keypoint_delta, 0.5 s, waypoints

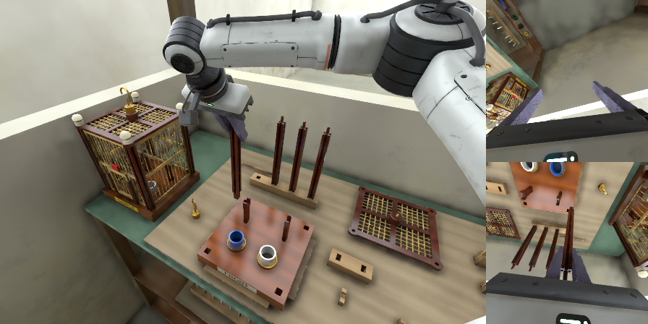R -13 285 494, 27 84 47, -87 0 50, 20. L -461 159 -3, -36 87 35, -70 0 -71, 128. Base. Head -25 37. Camera 589, 0 60 80, 100 0 0

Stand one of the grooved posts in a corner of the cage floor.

R426497352484500508518500488 L500500500 B500500500
